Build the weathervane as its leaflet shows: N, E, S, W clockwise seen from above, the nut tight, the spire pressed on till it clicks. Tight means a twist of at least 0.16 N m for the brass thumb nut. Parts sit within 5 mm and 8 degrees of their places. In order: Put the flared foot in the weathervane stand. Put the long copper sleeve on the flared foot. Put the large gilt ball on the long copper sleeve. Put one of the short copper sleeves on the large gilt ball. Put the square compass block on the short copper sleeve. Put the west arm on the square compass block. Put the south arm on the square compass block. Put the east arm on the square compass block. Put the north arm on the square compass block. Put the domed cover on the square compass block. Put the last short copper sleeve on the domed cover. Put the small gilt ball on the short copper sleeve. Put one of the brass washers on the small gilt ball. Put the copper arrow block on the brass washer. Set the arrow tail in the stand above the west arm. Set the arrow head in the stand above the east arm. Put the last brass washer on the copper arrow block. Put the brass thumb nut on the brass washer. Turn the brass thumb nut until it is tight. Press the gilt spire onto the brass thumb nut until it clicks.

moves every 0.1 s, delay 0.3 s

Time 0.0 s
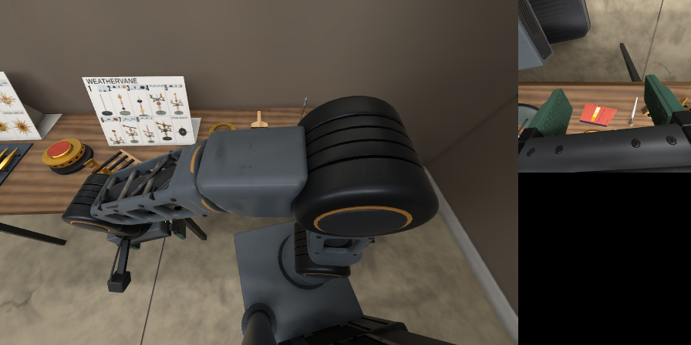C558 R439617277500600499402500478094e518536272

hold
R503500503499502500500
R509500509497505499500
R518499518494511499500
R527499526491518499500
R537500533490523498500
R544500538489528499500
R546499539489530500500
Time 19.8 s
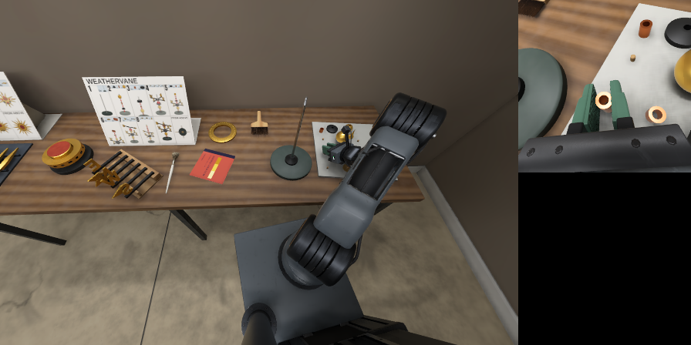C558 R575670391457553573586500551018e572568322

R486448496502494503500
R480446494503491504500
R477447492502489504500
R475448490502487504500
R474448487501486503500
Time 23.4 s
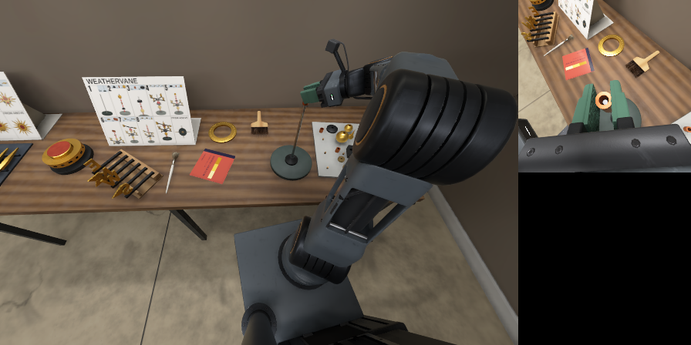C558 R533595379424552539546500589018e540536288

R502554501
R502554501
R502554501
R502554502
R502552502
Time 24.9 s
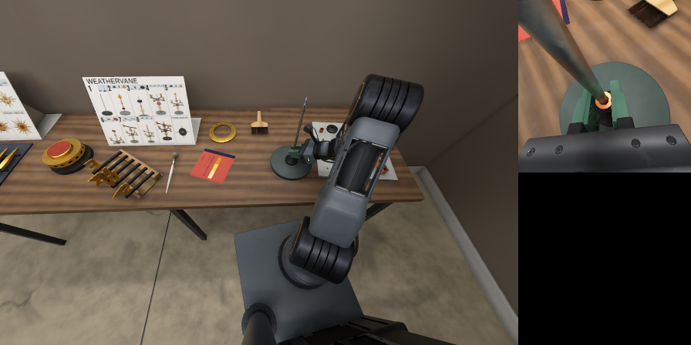C558 R533661379424552539546500589018e555559323

hold
hold
hold
hold
hold
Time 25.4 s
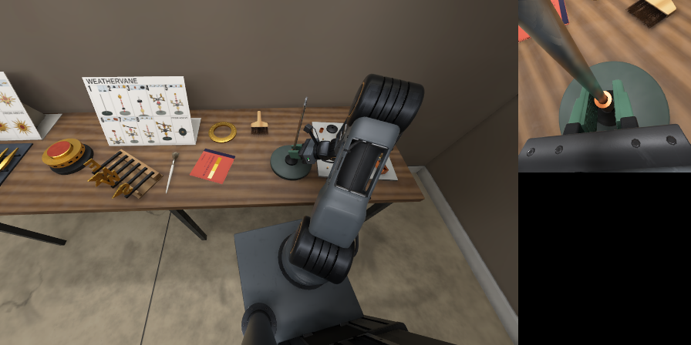C558 R533661379425553540547500588032e555559323

hold
R503497499
R508494497
R517490496500502500500
R525487498501506500540
R534488508502513499540
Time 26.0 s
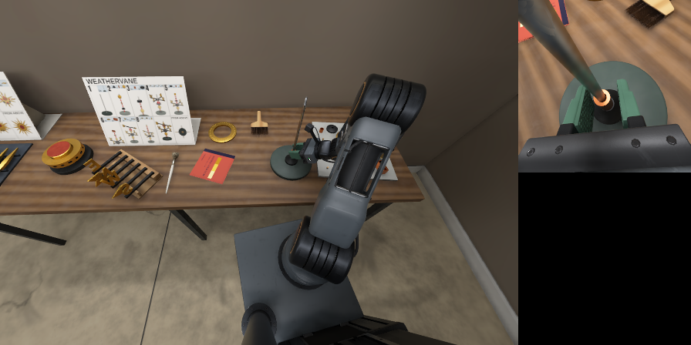C558 R535660378425552540547500588033e556558322

R542490519502521498540
R550494530502530498540
R555498537502536498540
R558500540501538498535
R560499540501539499500
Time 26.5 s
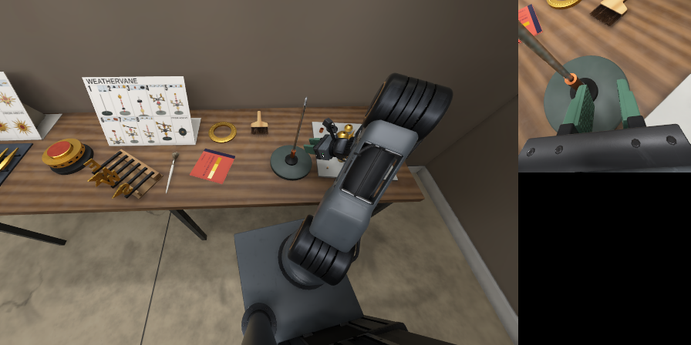C558 R556654386443552563573496569039e561555316

R560500537501538501500
R557501533500536502500
R547503526499530502500
R535506519500523503500
R523507512500516502500
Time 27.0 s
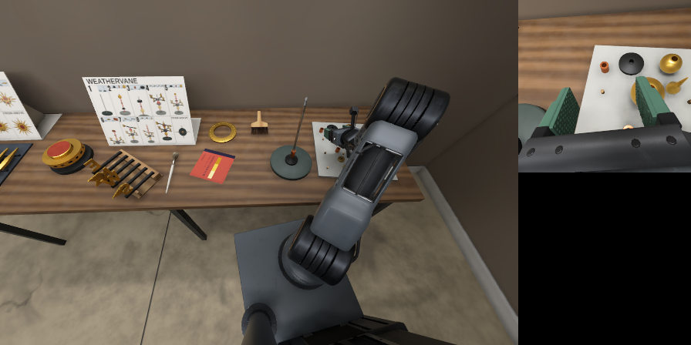C558 R588654406497552586600497505074e563559320

R512507506500509501500
R504504502
hold
hold
hold
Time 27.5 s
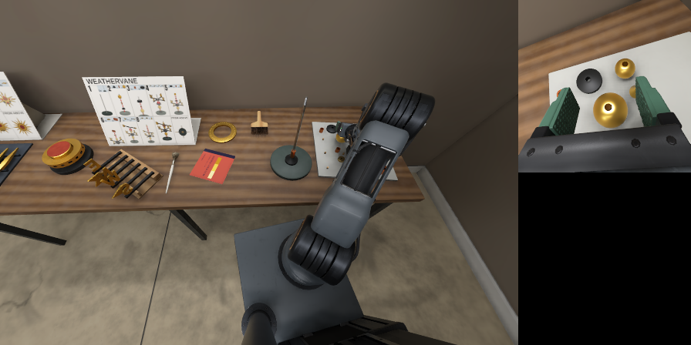C558 R600657412517552584598501480074e564564324

R499504501
R499510501
R500515501499500500500
R500519501
R499519500
R499516500
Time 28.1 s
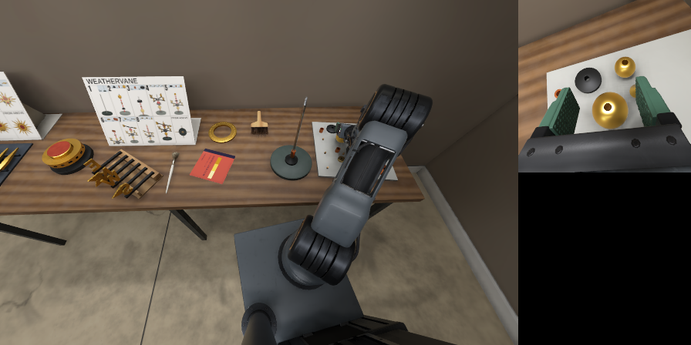C558 R599660412517552584598501480074e565567325

R500510500
R500505500
hold
hold
R500500500500500500460
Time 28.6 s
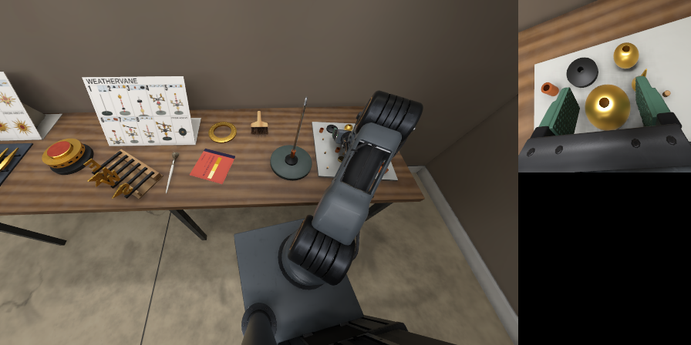C558 R599668412517553583598500480074e566571328

R500500500500500500460
R500500500500500500460
hold
R500500500500500500460
R500500500500500500460
R500500500500500500490
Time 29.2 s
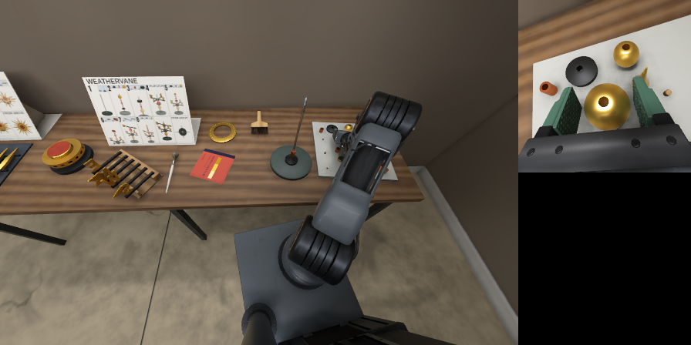C558 R599668412517553583598500480059e566572328

R500500500500500500490
R500500500500500500490
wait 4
R500497500
R500492500
R499481500
R498470500501498500500
R493458499504494499500
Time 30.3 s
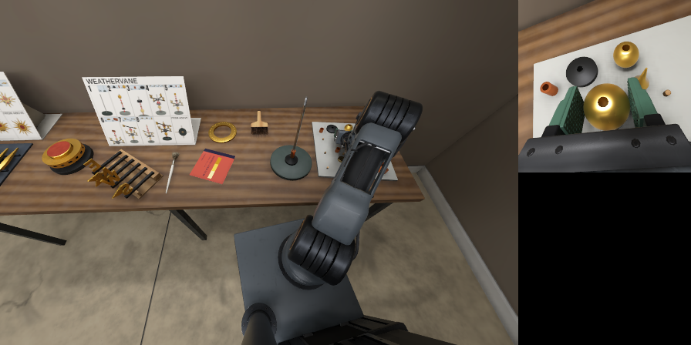C558 R599667412517553583598500480056e566570328

R486449497507489498500
R476445494509481499500
R467443490511474499500
R462444485512469500500
R458445481511466501500
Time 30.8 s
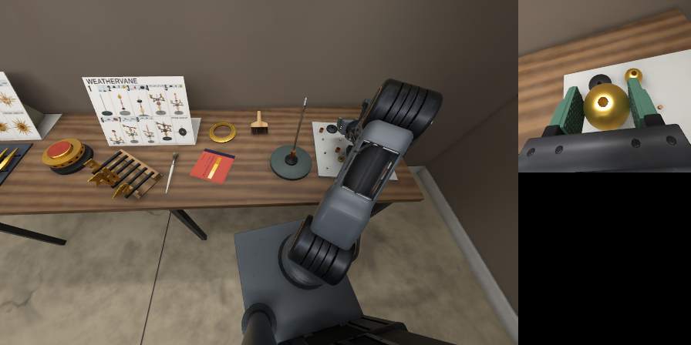C558 R594646411507546589600499492056e563560320

R458446478507464501500
R459448475504463500500
R461449472501463498500
R464450470498464496500
R465451468496464494500
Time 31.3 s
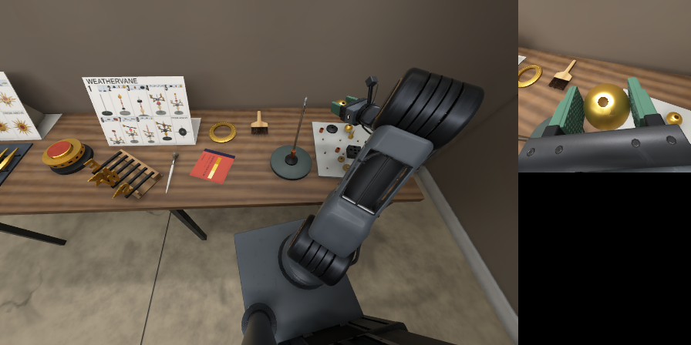C558 R571612400447529580582495556056e557546304

R467453466494465492500
R472458468492470491500
R477464472492475491500
R485475479494482493500
R491485487496488495500
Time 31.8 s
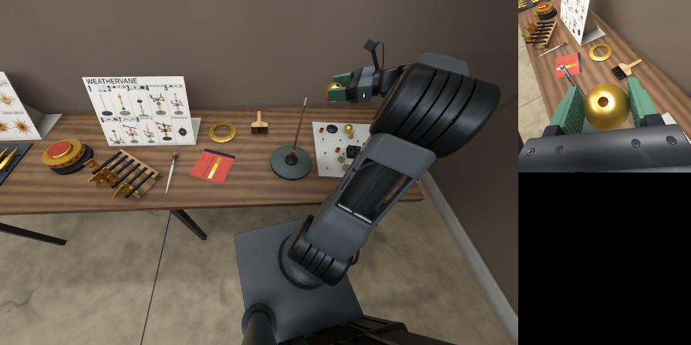C558 R552586383416544531532495595056e550541298

R496492494
hold
hold
R500500500
R499500500
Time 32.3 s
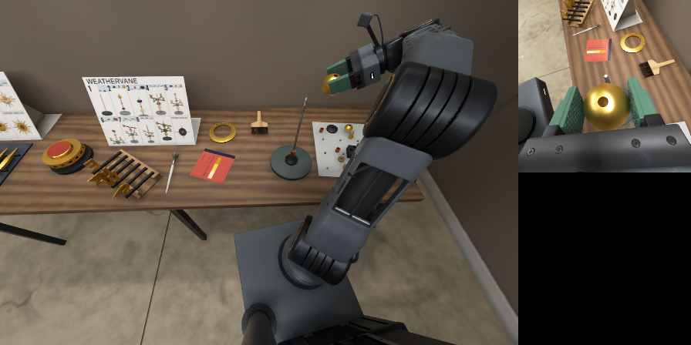C558 R547578376415552511513499599056e548540297

R496500501
R492501501
R484502502
R478502503
R475502503
R476503503
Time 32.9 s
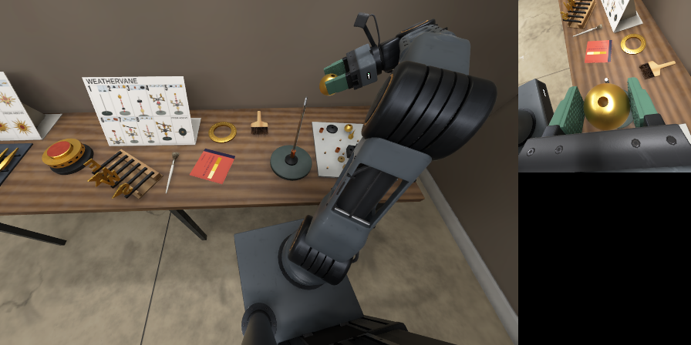C558 R543579377415552511513499599056e546540296

R482504502
R488506501
R494508500
R498511500
R500516501
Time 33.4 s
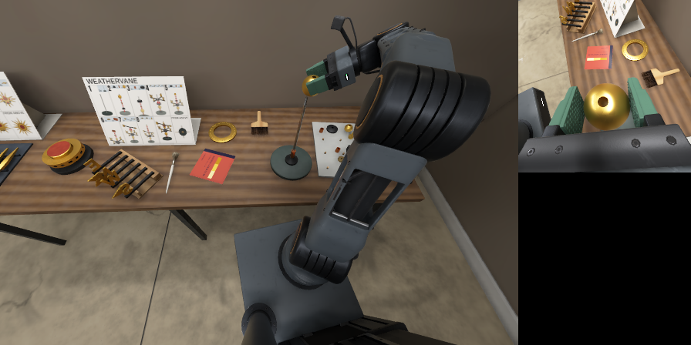C558 R532581378415552511513500599056e542539295

R500522501
R500530500
R501537500
R501545501
R501549501
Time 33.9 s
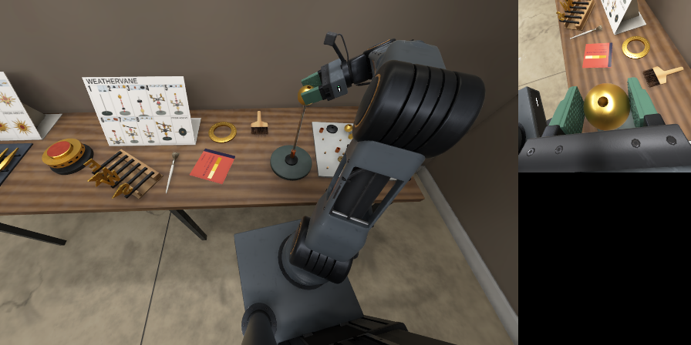C558 R532592378415552511513500599056e543540297

R501550501
R501551501
R501552501
R501551501
R501547501
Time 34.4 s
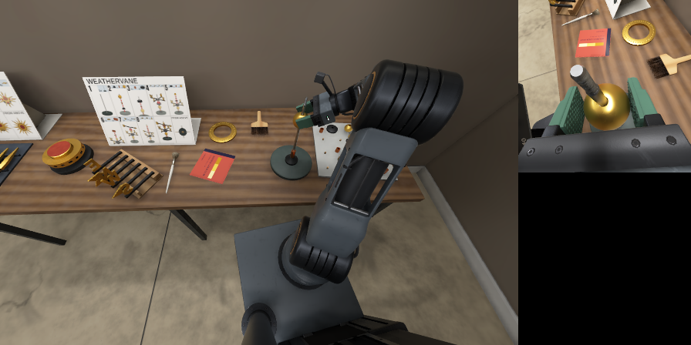C558 R532619378415552511513500599056e548545307

R500542501
R500533501
R501525500
R501514500
R500506500
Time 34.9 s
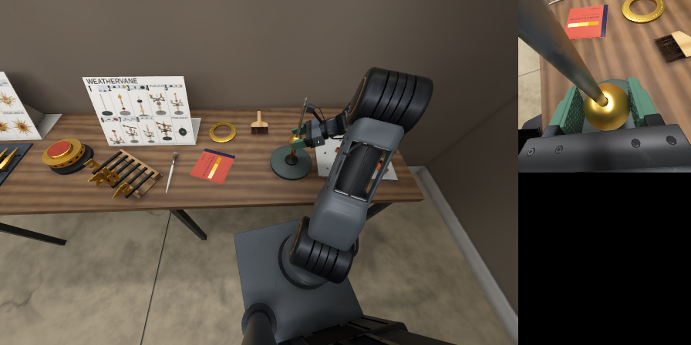C558 R532644378415552512513500599056e552554319

R500502500
hold
hold
R501499500500500500516
hold
